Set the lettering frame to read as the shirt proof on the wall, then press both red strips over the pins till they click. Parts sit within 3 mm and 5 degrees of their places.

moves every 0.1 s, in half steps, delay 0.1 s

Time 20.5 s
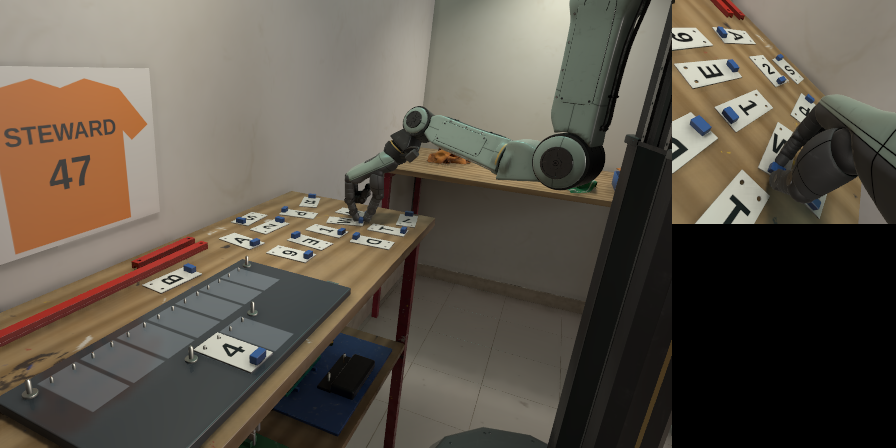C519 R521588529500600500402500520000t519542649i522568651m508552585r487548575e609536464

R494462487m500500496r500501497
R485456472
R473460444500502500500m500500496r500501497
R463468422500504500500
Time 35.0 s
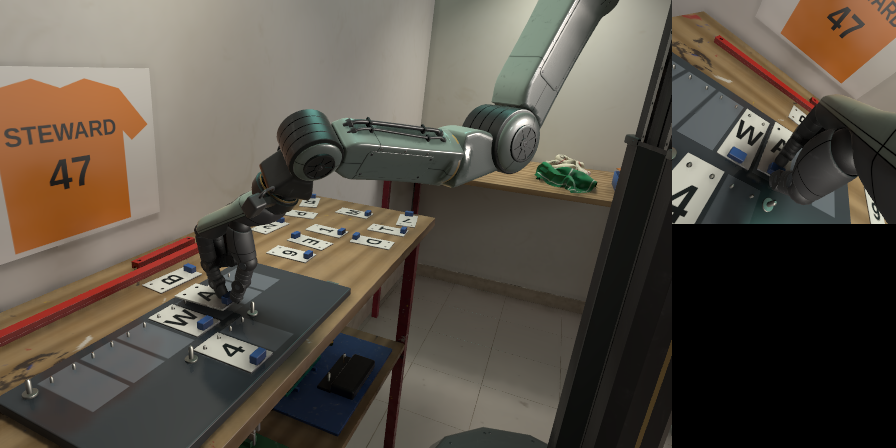C519 R465582410500600500413500549000t519541648i522567650m508555576r486548573e568525442

R502512499
R502512499
R500512500
R500508500
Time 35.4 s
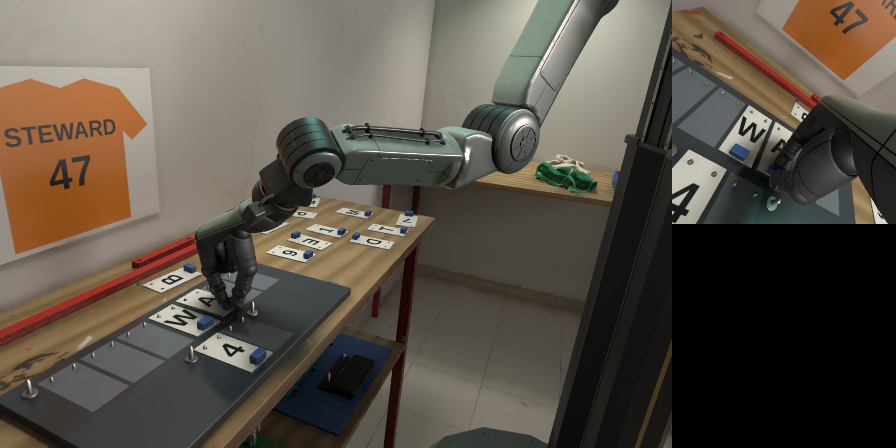C519 R465584410500600500413500549000t519541648i522567650m508555576r486548573e568525442

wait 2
Rt501507498i501493498r500499500
Rt499500500i500499500r500500501
Rt500499500i500501500r500501500
Rr500501500
Rt501499500i500501500
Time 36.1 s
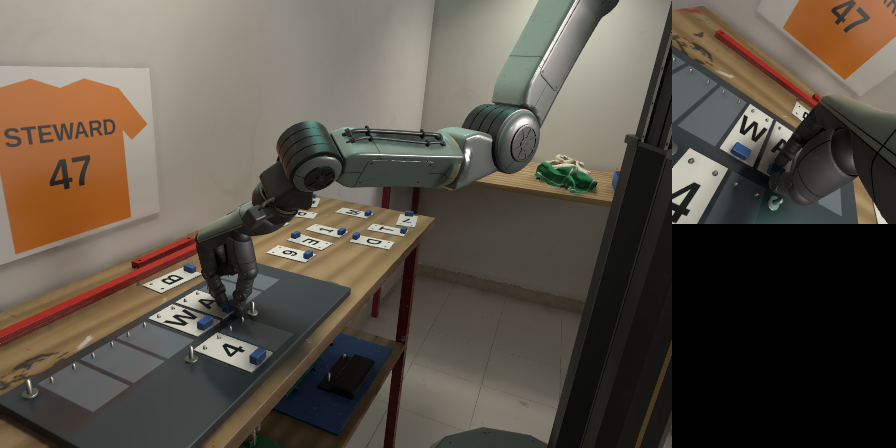C519 R465585410500600500413500549003t518539649i522568651m508555576r486548573e568525442

Ri500501500
Rt500495500i499506500m500500501
Rt500492500i498513499m500501504r500500503
Rt500490500i497518499m500499506r500500505
Rt501494500i498517498m500498509r500500505
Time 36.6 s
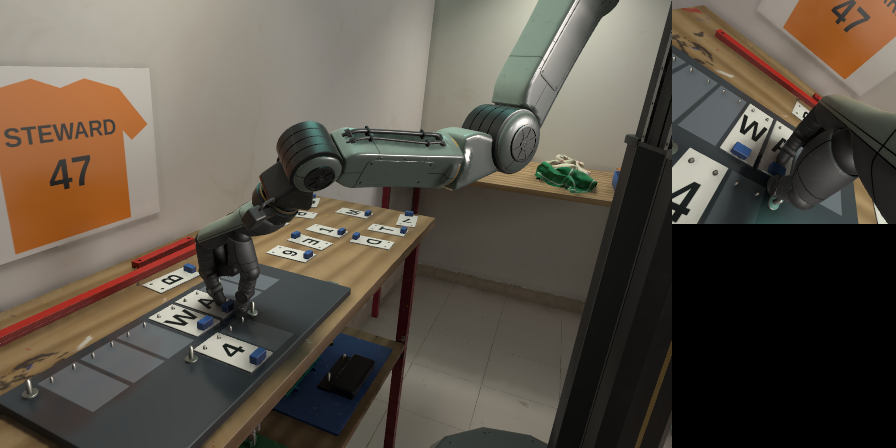C519 R465585410500600500413500549013t519533649i521575650m508555578r486548575e568525442

Rt501498500i499511499m500499505r500500504
Rt500501500i499502500m499501504
Rt500502500i500495501m499499505
Ri501493501m500500503
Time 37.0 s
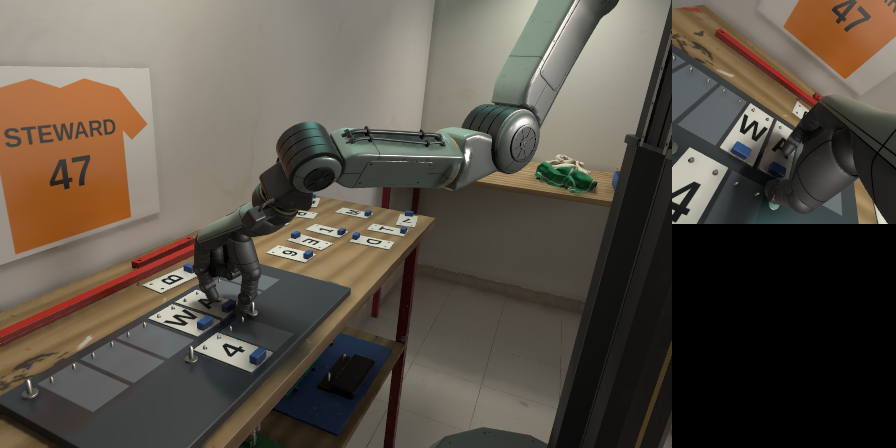C519 R465585410500600500413500549022t519530649i519588649m508554585r486548579e568525442

Rm500500502
Ri500496501m500500502
Ri500497500
hold
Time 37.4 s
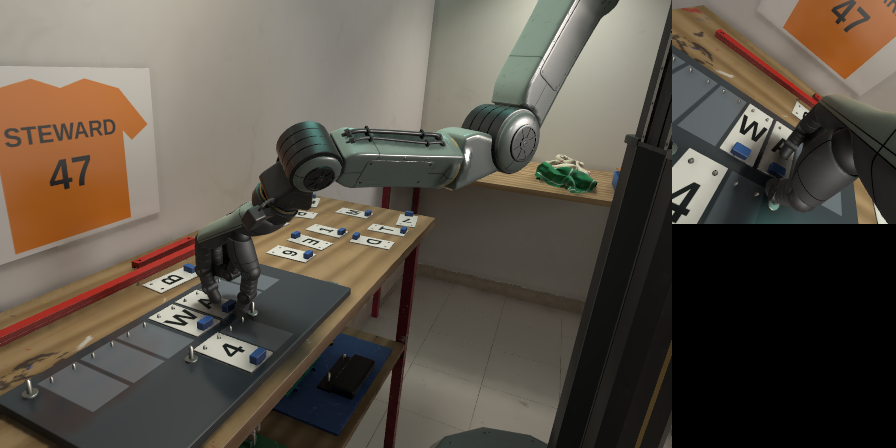C519 R465585410500600500413500549018t520531649i520582650m508553589r486548580e568525442

Ri500498500
R501498502
R501494502
R500488500i500501500
R500480500
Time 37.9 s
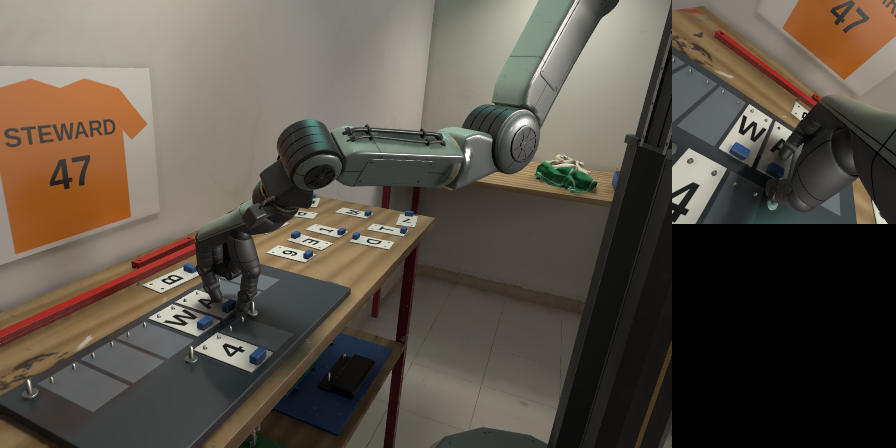C519 R465584410500600500413500549016t520531649i520580650m508552590r486548580e568525442

R500472500
R500466507
R503466521500498500500
R506474545498496501500
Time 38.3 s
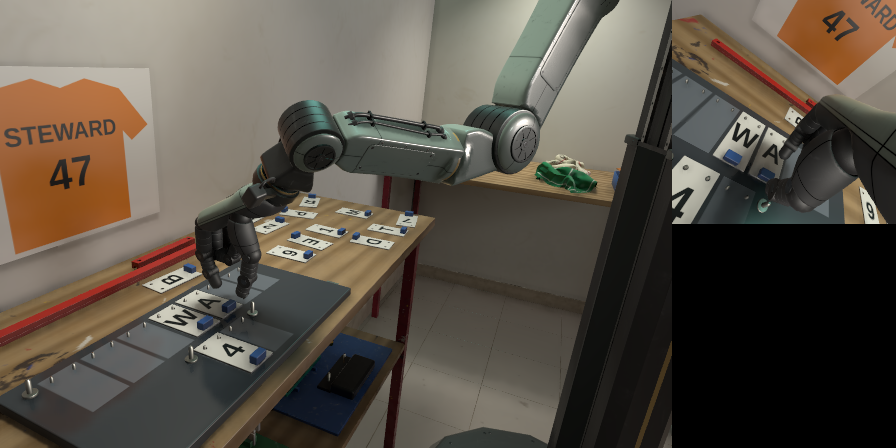C519 R465578411500600500413500549017t520531649i520581650m508553590r486548580e568525443

R509488574498496501500
R513498599496494500500
R517500618496492500500
R518500627497490502500
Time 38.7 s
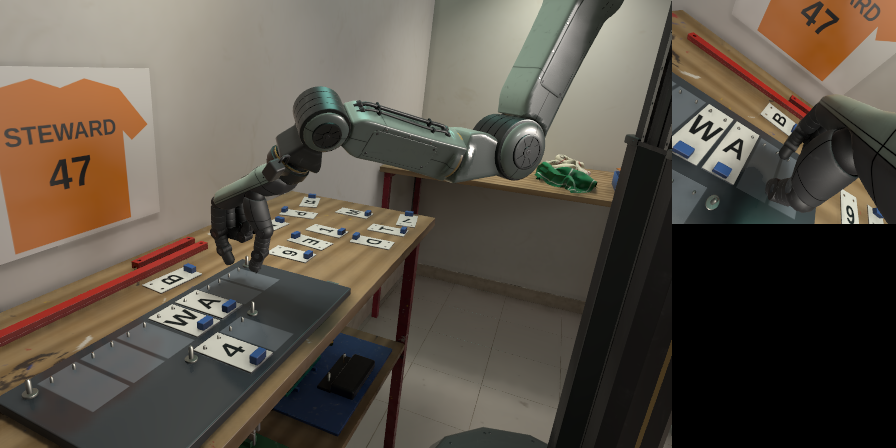C519 R467576429500600498411501545017t520531649i520581650m508553590r486548580e574529451

R519500629497490502500
R518500627497492502500
R518500627497492502500
R518502627498492501500
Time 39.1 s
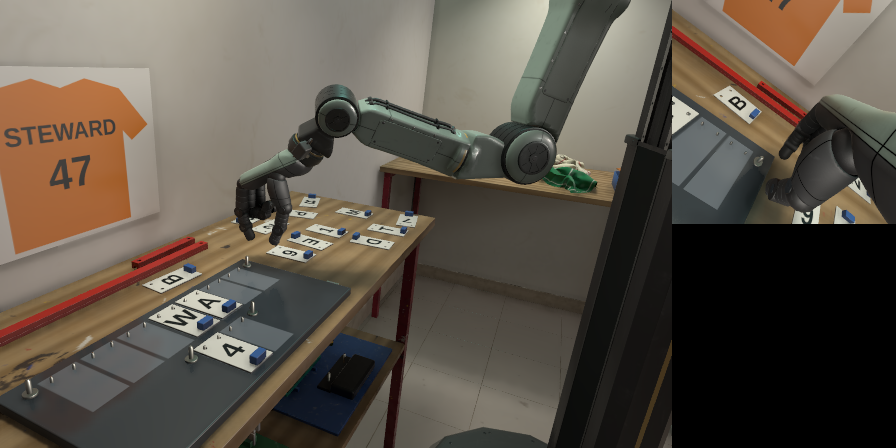C519 R471575457498600494408501539017t520531649i520581650m508553590r486548580e585533462

R519502629498492501500
R519500629497492502500
R518500627497490502500
R518500627498490501500
